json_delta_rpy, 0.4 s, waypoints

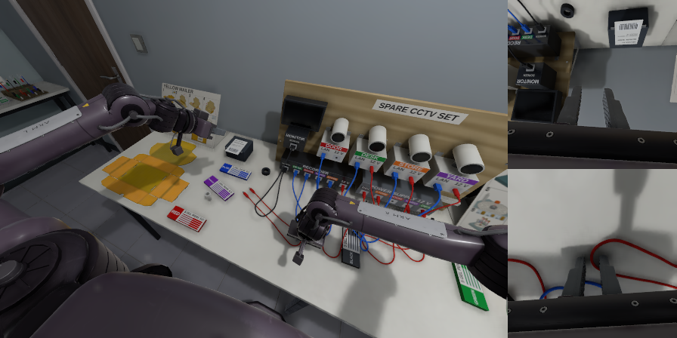R 430 -25 15, 21 0 -98, 0 100 0, 18. L 551 360 314, 76 -20 -62, 26 97 0, 28. Base. Head 24 46. Camera 129 35 659, 63 28 -72, 41 -91 0

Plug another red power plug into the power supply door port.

{"right": {"position": {"x": -0.3, "y": 0.3, "z": -0.1}, "rotation": {"roll": 0.1, "pitch": -0.4, "yaw": 0.0}, "grip": 0.00}, "left": {"position": {"x": 0.1, "y": 0.1, "z": 0.0}}, "base": {"forward": 0.1, "left": 0.0, "turn_left": 0.0}}
